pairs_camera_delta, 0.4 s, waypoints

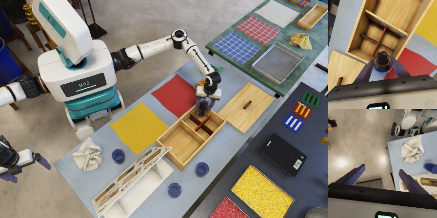R -578 280 946, -4 54 84, 91 -34 25, 128. L 235 -9 1286, -4 54 84, -99 -15 5, 65. Base. Camera 1211, 4 -54 -84

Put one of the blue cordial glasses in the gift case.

R: position x=+0 y=+0 z=+0 | L: position x=-1 y=+5 z=+8 rotation rx=-0.1 ry=-0.2 rz=+0.3 grip=-5 | base forward=-1 left=+0 turn_left=+0.0
